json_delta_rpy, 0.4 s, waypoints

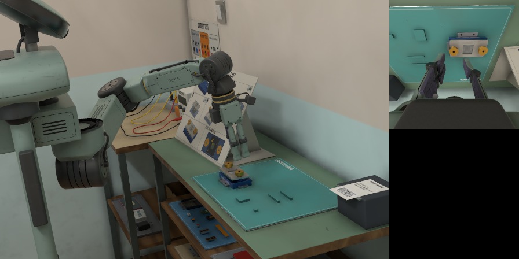R 655 51 113, 16 2 -99, 0 100 2, 40. Camera 111 -1446 638, 26 92 -27, 95 -30 -11

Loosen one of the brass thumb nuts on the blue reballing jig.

{"arm": {"position": {"x": 1.0, "y": 0.6, "z": -28.9}, "rotation": {"roll": -0.3, "pitch": 8.4, "yaw": -34.3}}}
